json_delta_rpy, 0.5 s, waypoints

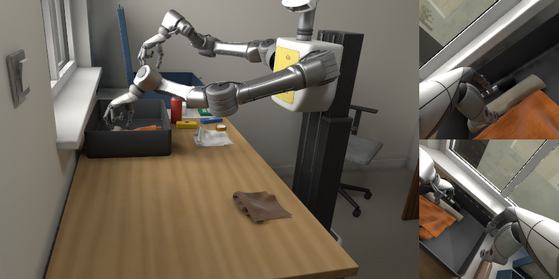R 661 -295 282, 0 0 -100, 99 10 0, 39, tips 14 23 134, 26 78 135, 7 78 135, -11 43 71. L 814 -25 84, 4 0 -100, -100 -2 -4, 46, tips 14 -20 134, 25 -81 136, 6 -82 136, -11 -43 71. Base. Camera 794 1342 551, -24 -90 -36, -97 24 5

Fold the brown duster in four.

{"right": {"position": {"x": 0.0, "y": 0.2, "z": 0.1}, "rotation": {"roll": -0.1, "pitch": 0.0, "yaw": 0.0}, "thumb": {"thumb_x": 0.2, "thumb_y": 0.0, "thumb_z": 0.0}, "index": {"index_x": 0.0, "index_y": -0.4, "index_z": 0.0}, "middle": {"middle_x": 0.0, "middle_y": -0.4, "middle_z": 0.0}, "ring": {"ring_x": 0.0, "ring_y": -0.2, "ring_z": -0.7}}, "left": {"position": {"x": -29.0, "y": 25.4, "z": 67.6}, "rotation": {"roll": 0.3, "pitch": 1.1, "yaw": -6.8}, "grip": 0.46, "thumb": {"thumb_x": 0.0, "thumb_y": 0.8, "thumb_z": 0.0}, "index": {"index_x": 0.0, "index_y": -2.1, "index_z": 0.0}, "middle": {"middle_x": 0.0, "middle_y": -0.9, "middle_z": 0.0}, "ring": {"ring_x": 0.0, "ring_y": -0.4, "ring_z": -0.2}}}
